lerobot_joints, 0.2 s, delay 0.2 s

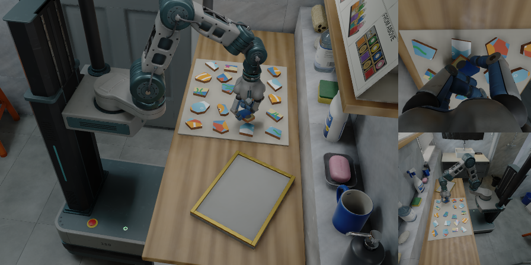R joints 25 -41 14 116 0 50 -120, 538 26 71, 0 0 -100, -72 69 0, 0, tips 0 22 127, 30 0 158, 0 -18 95, -31 0 158. Torso joints 513. Base. Camera 536 -1071 1047, -11 70 -71, 99 17 2
{"j1.pos": 24.8, "j2.pos": -40.9, "j3.pos": 14.3, "j4.pos": 116.0, "j5.pos": -0.1, "j6.pos": 49.8, "j7.pos": -119.9, "grip.pos": 0, "thumb_x.pos": 0.0, "thumb_y.pos": 21.9, "thumb_z.pos": 127.5, "index_x.pos": 29.6, "index_y.pos": 0.0, "index_z.pos": 158.4, "middle_x.pos": 0.0, "middle_y.pos": -18.2, "middle_z.pos": 95.2, "ring_x.pos": -30.6, "ring_y.pos": 0.0, "ring_z.pos": 158.4, "t1.pos": 512.8, "forward.pos": 0.0, "left.pos": 0.0, "turn_left.pos": 0.0}

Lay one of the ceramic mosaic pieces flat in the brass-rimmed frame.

{"j1.pos": 29.5, "j2.pos": -31.3, "j3.pos": 10.6, "j4.pos": 121.1, "j5.pos": -0.4, "j6.pos": 48.7, "j7.pos": -90.8, "grip.pos": 0, "thumb_x.pos": 0.0, "thumb_y.pos": 28.3, "thumb_z.pos": 120.6, "index_x.pos": 17.4, "index_y.pos": 0.0, "index_z.pos": 153.9, "middle_x.pos": 0.0, "middle_y.pos": -22.6, "middle_z.pos": 94.9, "ring_x.pos": -19.3, "ring_y.pos": 0.0, "ring_z.pos": 155.0, "t1.pos": 512.8, "forward.pos": 0.1, "left.pos": 0.0, "turn_left.pos": 0.0}
